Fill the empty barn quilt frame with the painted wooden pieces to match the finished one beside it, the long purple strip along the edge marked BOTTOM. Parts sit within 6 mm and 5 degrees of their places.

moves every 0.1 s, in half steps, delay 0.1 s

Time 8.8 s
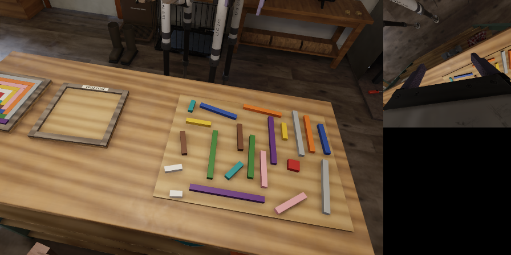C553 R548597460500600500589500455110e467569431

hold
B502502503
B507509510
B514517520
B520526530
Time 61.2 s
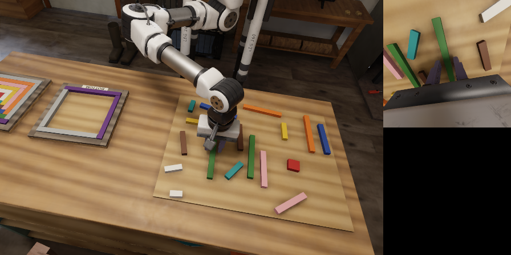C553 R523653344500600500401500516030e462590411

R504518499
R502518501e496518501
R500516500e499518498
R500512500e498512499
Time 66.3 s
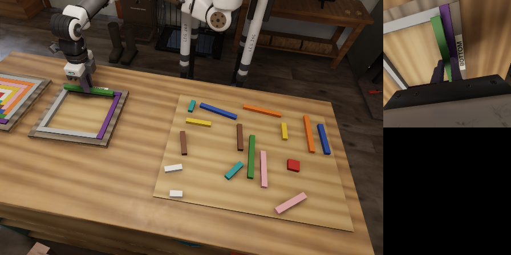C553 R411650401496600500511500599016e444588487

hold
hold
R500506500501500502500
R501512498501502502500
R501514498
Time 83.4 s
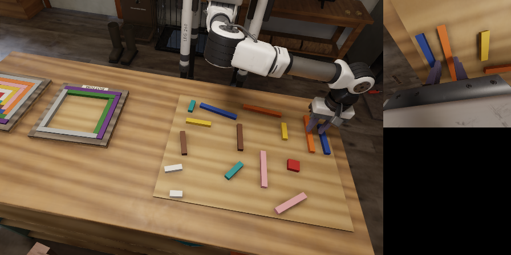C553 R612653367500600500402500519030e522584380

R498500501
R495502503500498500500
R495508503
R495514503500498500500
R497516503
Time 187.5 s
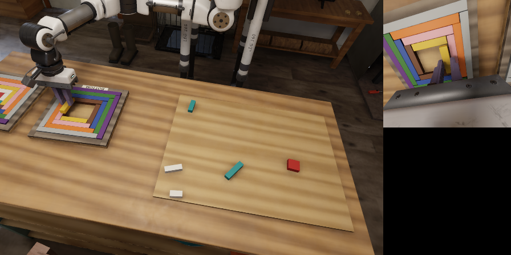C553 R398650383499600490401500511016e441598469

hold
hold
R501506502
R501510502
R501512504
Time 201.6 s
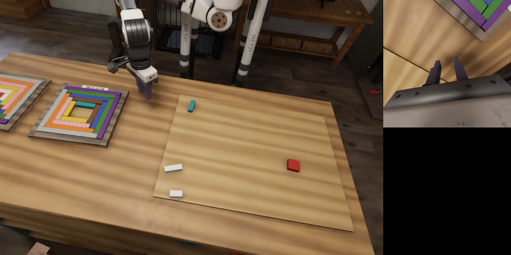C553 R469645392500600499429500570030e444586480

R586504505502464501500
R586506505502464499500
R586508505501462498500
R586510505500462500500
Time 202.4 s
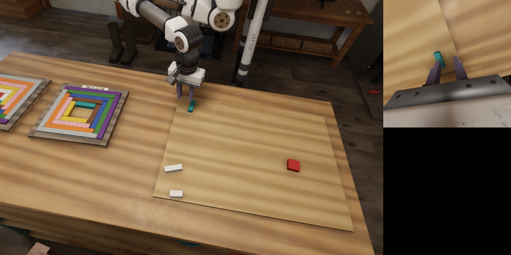C553 R503650394499600500404499527030e442587462

R527526501
R512516501
R504506501
hold
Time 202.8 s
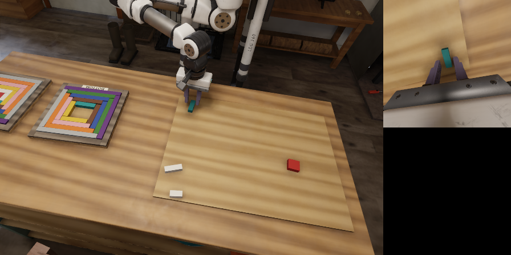C553 R506654394500600500403500524030e442588459

hold
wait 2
R500506500
R500512500
R500516500
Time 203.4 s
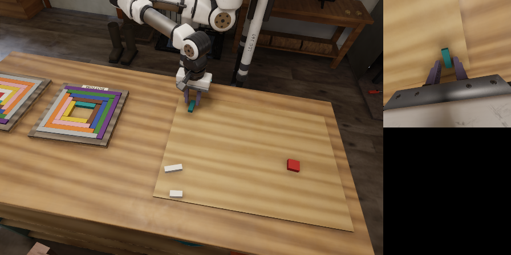C553 R506655394500600500403500524030e442589459

R500516500
R502514501
R500508500
R500504500
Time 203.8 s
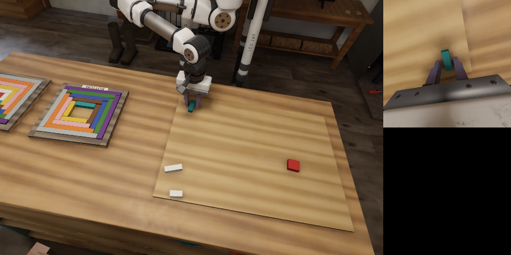C553 R506658394500600500403500524030e442590458

hold
hold
R500500500500500500478
hold
hold
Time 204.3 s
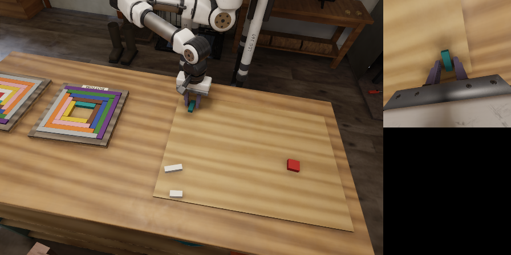C553 R506658394500600500403500524028e442590458

hold
hold
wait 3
R500484500
R494466498
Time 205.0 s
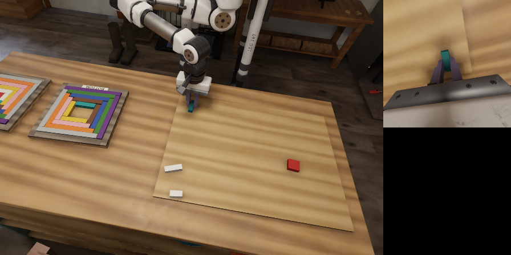C553 R506658394500600500403500524016e442590459

R469452493498498501500
R439452489498496501500
R413460484498496499500
R397474482498496499500
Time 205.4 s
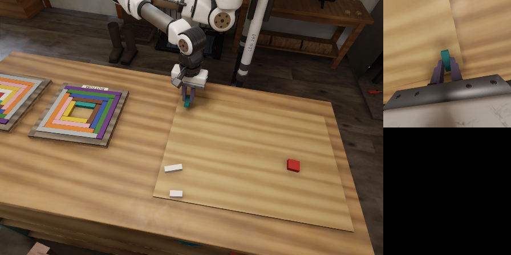C553 R498648393500600499403500523016e442587467

R387484479496496501500
R385490481495496503500
R385494481495496503500
R386498479496496501500
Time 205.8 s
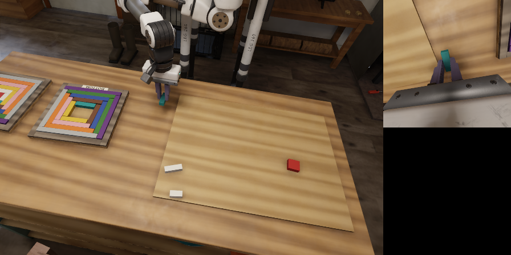C553 R475645389500600496402500520016e442590477

R387500479498494501500e498520514
R387500479498494501500
R386500479495496503500
R386500479495496503500
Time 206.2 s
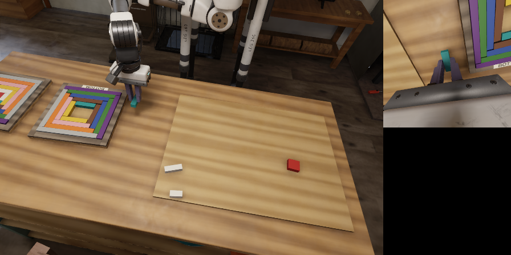C553 R451645384500600494401501516016e442593478

R387504479496496501500
R390508478496496501500
R398514480496496501500
R412518482497496503500
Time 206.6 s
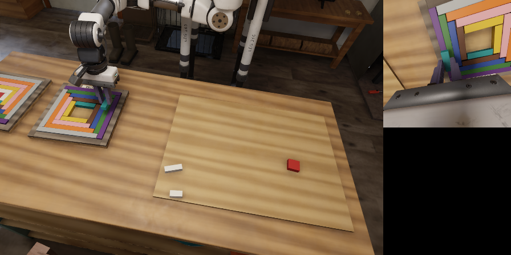C553 R427646380500600491401501513016e441596474

R439524487
R465524490
R487516494
R497506497
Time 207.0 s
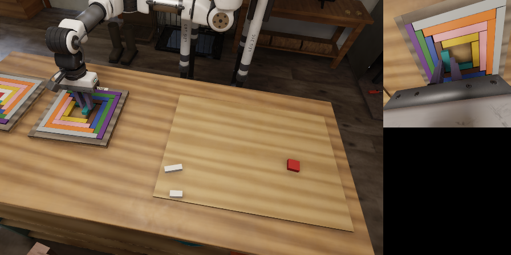C553 R416650378499600490401500512016e441598471

hold
hold
R500506500501500498500
R500512500
R501512502
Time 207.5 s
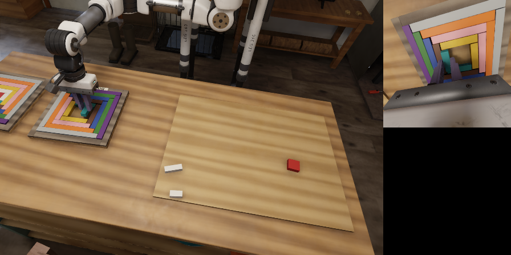C553 R416651378499600490401500512016e441599471

R501508504
R501506504
R501508504
R501510502506500500500
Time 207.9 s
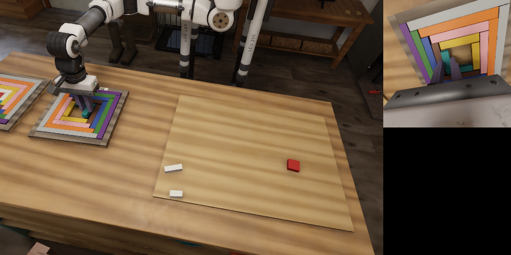C553 R416653378499600490401500511016e441600472

R502510501513500499506
R503510497515500498500
R504508495513500499500
hold
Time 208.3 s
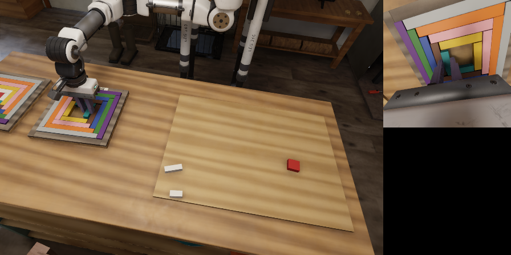C553 R416655378500600499401500512016e441599466

R501500498502500499510
R500500500501500498504
hold
hold
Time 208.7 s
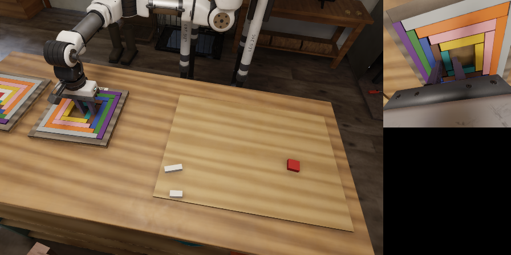C553 R416655378501600501401500512026e441599465

hold
hold
hold
hold
R502484499
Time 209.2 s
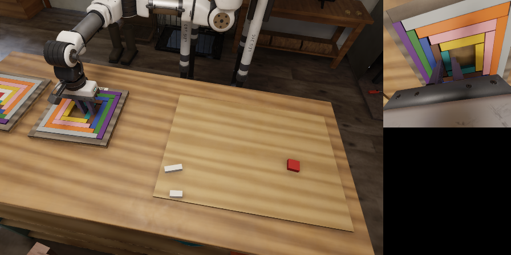C553 R416655378501600501401500512020e441599465

R508468494500504500510
R528458481500516500500
R550462468500526500500
R568470457500534500500
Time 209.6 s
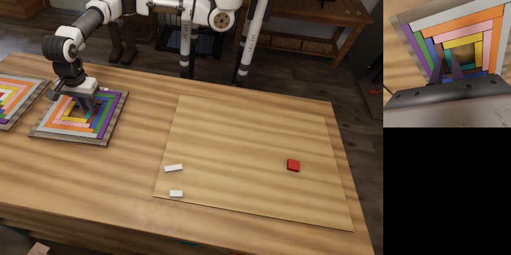C553 R420649375501600500402500519020e441595463

R578478451500538500500
R583488446500540500500
R583494446500540500500e506494454
R583496446500540500500e508498450
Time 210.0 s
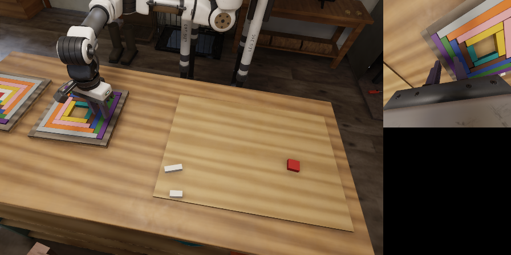C553 R437645365500600500411500545030e442592455

R583498446500540500500
R583500446500540500500
R583502446501540498500
R583502446501538498500
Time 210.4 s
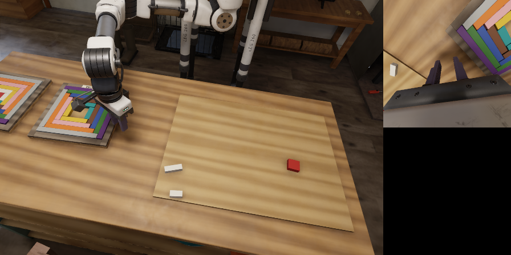C553 R454645354500600500427500568030e445590443

R581502446500538500500
R581504446502540501500
R583506446500540500500
R583510446500540500500
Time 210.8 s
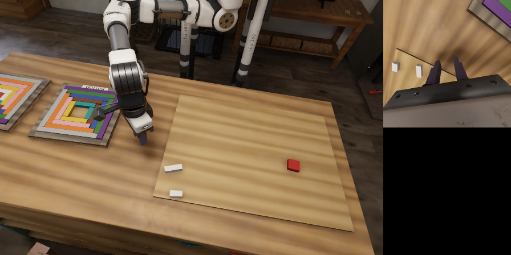C553 R471646343500600500449500586030e450589429

R581512448500540500500
R573518452500536500500
R564524457500530500500
R545528471500520500500
